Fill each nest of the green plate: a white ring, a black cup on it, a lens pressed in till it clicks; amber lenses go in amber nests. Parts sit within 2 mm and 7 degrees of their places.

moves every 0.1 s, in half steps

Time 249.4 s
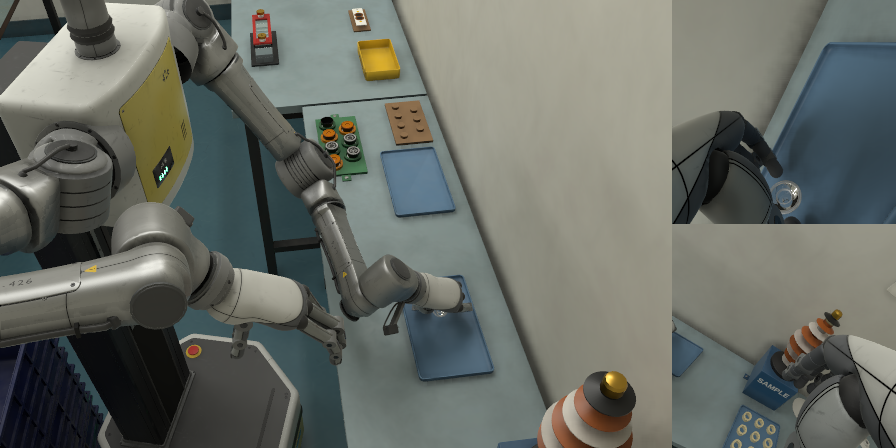C545 R478668366505600500600495501104t509490633i525612635m507613635r489613631e371610331 L546775458507590544400505506025t515479622i517420624m507453580r489457571e476724516

Lt501495500i501505500
Li501505500
Lt501495500i501505500
Lt501495500i500505500
Lt501495500i500505500
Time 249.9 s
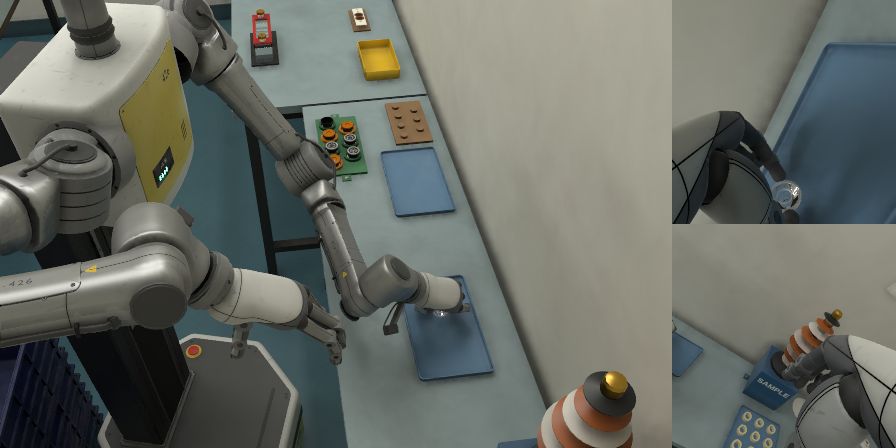C545 R478668366505600500600495501104t509490633i525612635m507613635r489613631e371610331 L546775458507590544400505506016t516473622i518427624m507453580r489457571e476724516

Lt500499499i500502499
Lt500498499i501503498m500500498r500499498
L496496503t500498499m500500497r500500497
L496490503t500497499i500503499m500500496r500500497
L498482504t500497500m500500497r500500497
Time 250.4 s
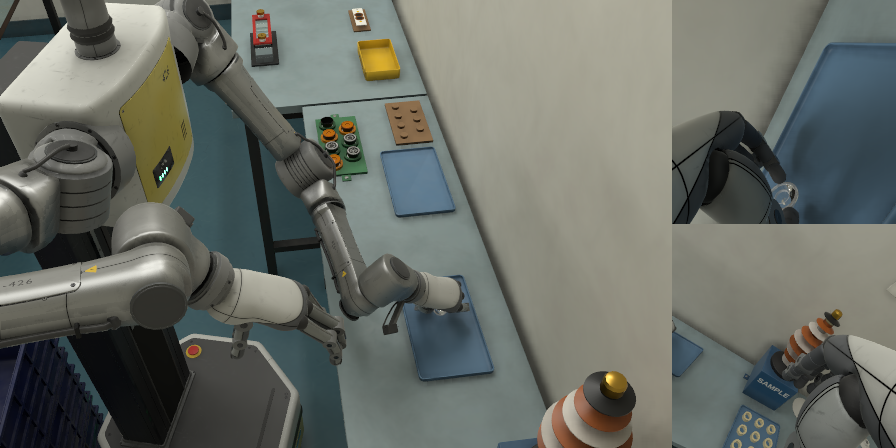C545 R478668366505600500600495501104t509490633i525612635m507613635r489613631e371610331 L546774458507590544400505506014t516471622i518429623m507453577r489457569e476724516

L499474502m500500497
L499470502r500499498
L499470502
L499476502
hold
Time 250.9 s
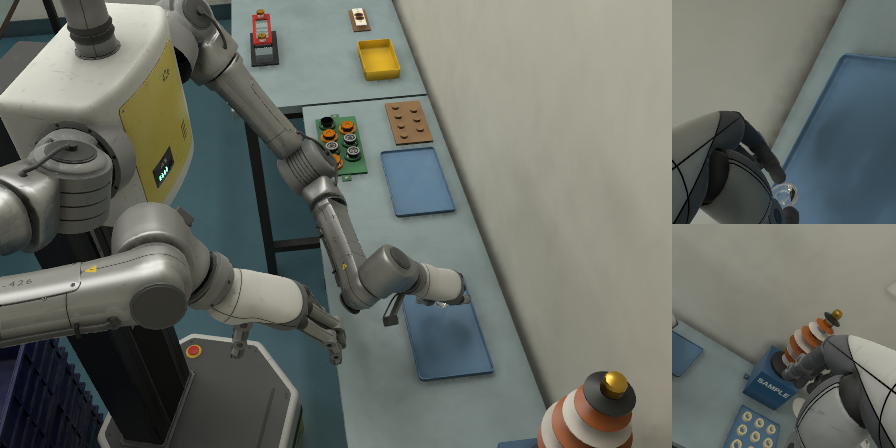C545 R478668366505600500600495501104t509490633i525612635m507613635r489613631e371610331 L546768458507590544400505506013t516471622i518429623m507453574r489456566e477723517

hold
hold
L499492502497500501500e508496507
L499486502490502501500
L500486500480508503500
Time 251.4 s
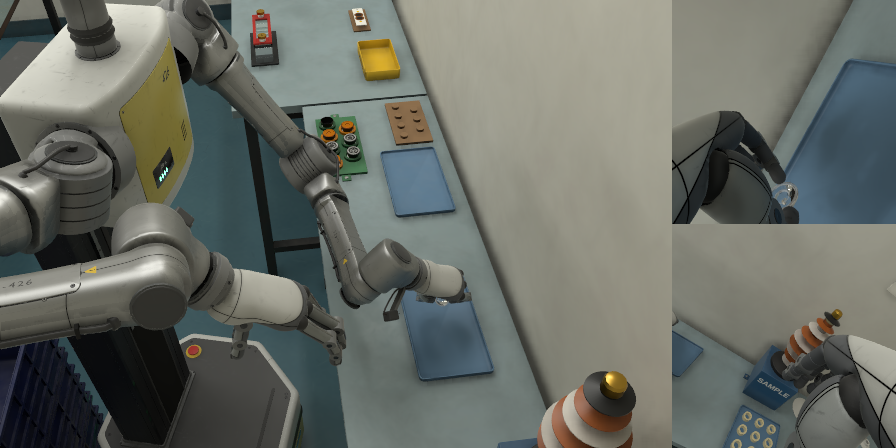C545 R478668366505600500600495501104t509490633i525612635m507613635r489613631e371610331 L546766458507592539400505507013t516471622i518429623m507453574r489455566e478723518

L500490500470514502500
L500494500464516503500
L502496501462516502500
L502500501462516502500
L501504503462516502500
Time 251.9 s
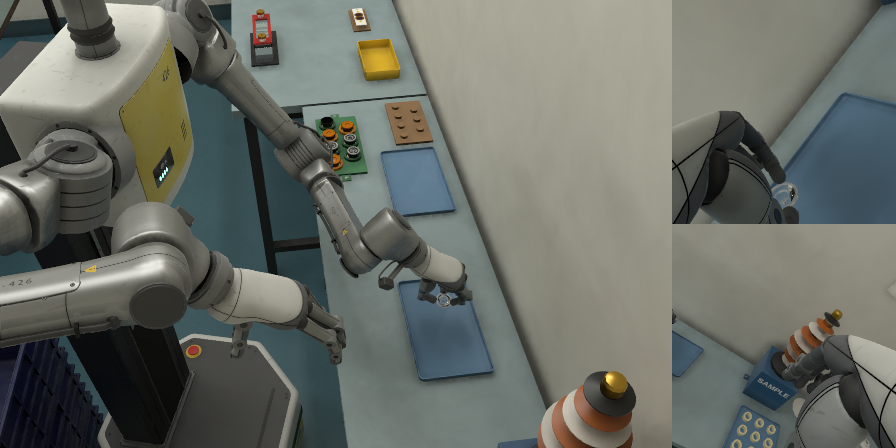C545 R478668366505600500600495501104t509490633i525612635m507613635r489613631e371610331 L546766456508599508402506520013t516471622i518429623m507453574r489455566e474727532

L500506504462516502500e482508558
L499508506462516502500
L500508509462516502500
L501510507462516502500
L501516507469512503500
